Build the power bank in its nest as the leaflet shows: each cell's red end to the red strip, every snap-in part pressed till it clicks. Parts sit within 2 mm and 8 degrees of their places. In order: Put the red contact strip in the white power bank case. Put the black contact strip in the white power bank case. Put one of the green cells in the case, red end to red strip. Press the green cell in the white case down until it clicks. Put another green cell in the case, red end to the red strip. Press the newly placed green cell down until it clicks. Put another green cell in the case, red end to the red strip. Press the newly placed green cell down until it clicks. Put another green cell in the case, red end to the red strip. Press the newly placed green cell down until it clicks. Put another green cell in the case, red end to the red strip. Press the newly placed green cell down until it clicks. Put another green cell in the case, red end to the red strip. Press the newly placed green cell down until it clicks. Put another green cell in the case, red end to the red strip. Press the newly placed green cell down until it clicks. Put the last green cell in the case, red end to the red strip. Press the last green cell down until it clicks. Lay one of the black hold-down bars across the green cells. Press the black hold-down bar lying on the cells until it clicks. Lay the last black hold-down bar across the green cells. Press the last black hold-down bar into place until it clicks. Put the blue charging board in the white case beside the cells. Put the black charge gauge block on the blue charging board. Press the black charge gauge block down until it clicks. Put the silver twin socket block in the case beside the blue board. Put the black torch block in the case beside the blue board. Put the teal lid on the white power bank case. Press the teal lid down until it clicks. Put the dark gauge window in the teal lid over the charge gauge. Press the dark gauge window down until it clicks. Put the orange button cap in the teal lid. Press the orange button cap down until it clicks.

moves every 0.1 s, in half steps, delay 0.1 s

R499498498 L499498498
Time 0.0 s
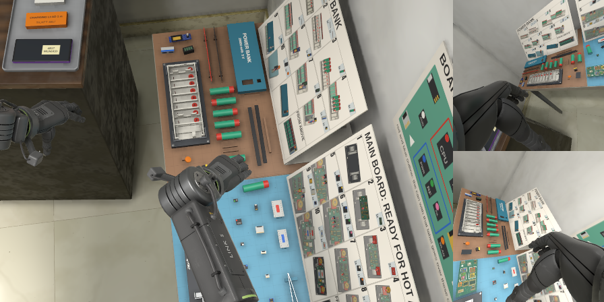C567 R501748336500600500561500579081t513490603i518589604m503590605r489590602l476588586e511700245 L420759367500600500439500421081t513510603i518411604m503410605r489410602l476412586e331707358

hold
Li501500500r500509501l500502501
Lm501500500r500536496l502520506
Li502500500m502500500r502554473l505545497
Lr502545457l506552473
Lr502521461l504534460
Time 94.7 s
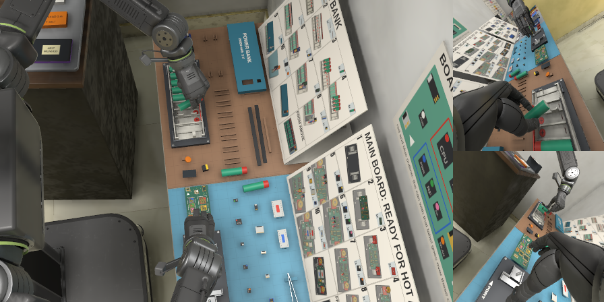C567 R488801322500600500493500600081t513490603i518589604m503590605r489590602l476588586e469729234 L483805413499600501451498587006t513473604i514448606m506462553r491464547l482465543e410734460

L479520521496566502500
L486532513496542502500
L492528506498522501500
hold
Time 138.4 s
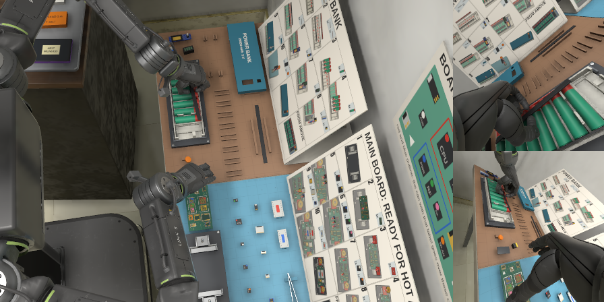C567 R484801354500600500565500576081t513490603i518589604m503590605r490590602l476588586e482744262 L483815425490599497404490474004t514473591i515448592m505464563r491466555l482467550e409737461

Li501505500
Lt500498500i501505500
Lt500501499i500501499
Lt500498498i500503498m500500498r500500499l500500499
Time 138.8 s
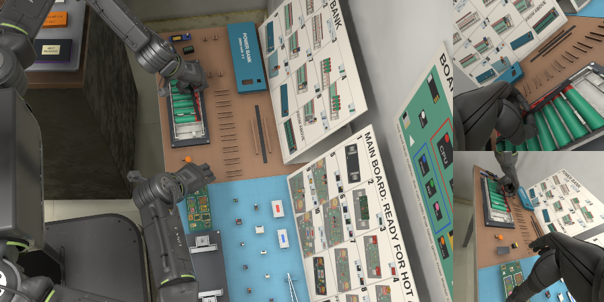C567 R484801354500600500565500576081t513490603i518589604m503590605r490590602l476588586e482744262 L483815425490600497404490474001t514471591i516452592m505464563r491466555l482467550e409737461

Lt501497497m500500497r500500497l500500498
Lt501496498i501504498
Lm500500497l500500498
Lm500500497r500500498l501500498
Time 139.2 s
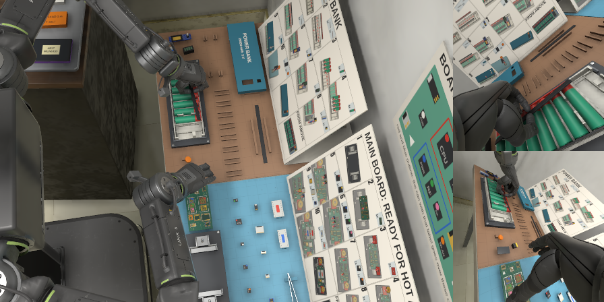C567 R484801354500600500565500576081t513490603i518589604m503590605r490590602l476588586e482744262 L483815425490599497404490474000t515470589i515452591m505463560r492467553l482467548e409737461

Lr500500498
Lm500500497r500500498l501500498
hold
hold
L499496498m500499498r500499498l500499499
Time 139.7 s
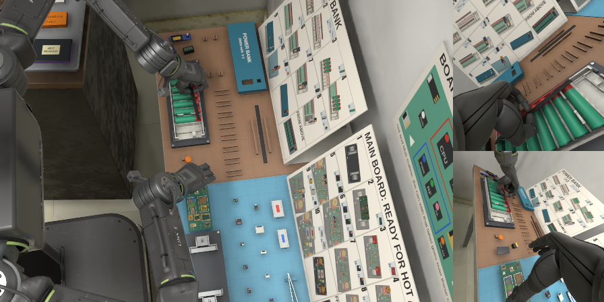C567 R484801354500600500565500576081t513490603i518589604m503590605r490590602l476588586e482744262 L483815425490599497404490474000t515470589i516453591m505463556r492467551l483467546e409737461

L499494498
L499490498
L497490499500502500500
L496492500500506491500
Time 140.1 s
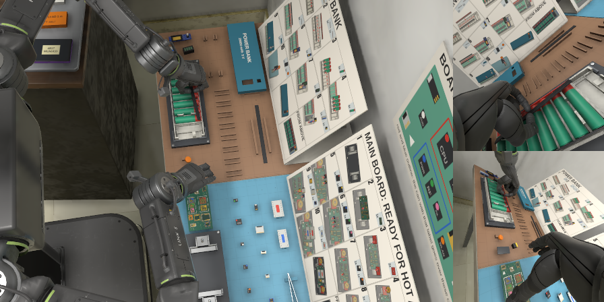C567 R484801354500600500565500576081t513490603i518589604m503590605r490590602l476588586e482744262 L483815425490599497404490475000t515470589i516453591m505462554r492466549l482466545e409737461

L495494503502512481500
L492496506503516474500
L492498506504518471500
L493498503503514479500t500498500i501505497r500499499l500500499
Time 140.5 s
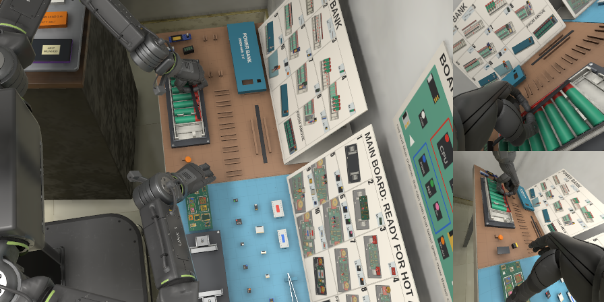C567 R484801354500600500565500576081t513490603i518589604m503590605r490590602l476588586e482744262 L483814425498600498402497479000t515470589i516453592m505462554r492466549l482466545e405737461

hold
hold
hold
hold
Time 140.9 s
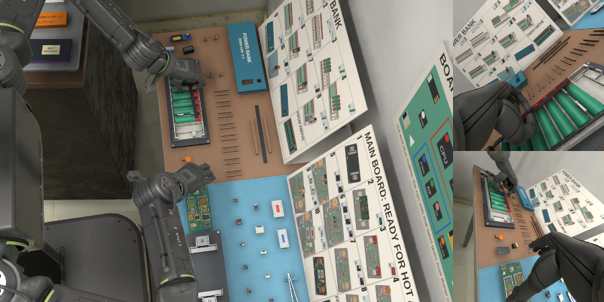C567 R484801354500600500565500576081t513490603i518589604m503590605r490590602l476588586e482744262 L483814426507600499401506485000t515470590i516453591m505462554r492465548l482466544e401738462

hold
L497496499495500498500
L497494499490500498500
hold
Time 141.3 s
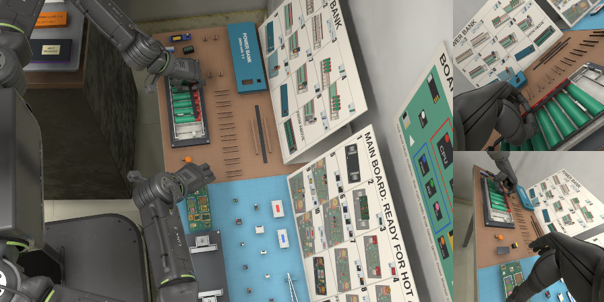C567 R484801354500600500565500576081t513490603i518589604m503590605r490590602l476588586e482744262 L483814426507600498401507485000t515470590i516453591m505462554r492465548l482466544e401738462

L497496499495502498500
L499498498497508499500
L499500498499514498500
L501500497500514500500
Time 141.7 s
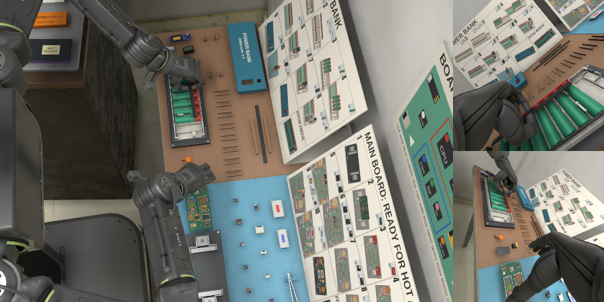C567 R484801354500600500565500576081t513490603i518589604m503590605r490590602l476588586e482744262 L483813426508600494401507488000t515470590i516453591m505462554r492465548l482466544e399738462

hold
L499498498500504500500
hold
hold
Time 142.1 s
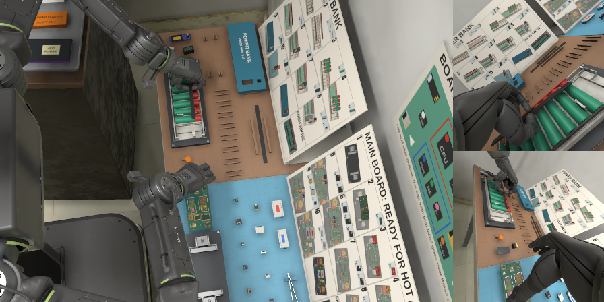C567 R484801354500600500565500576081t513490603i518589604m503590605r490590602l476588586e482744262 L483814426507600494401507492000t515470590i516453591m505462554r492465548l482466544e399738462

hold
L496498497500498500500
hold
L498500496500496500500
L498502496
L499504498
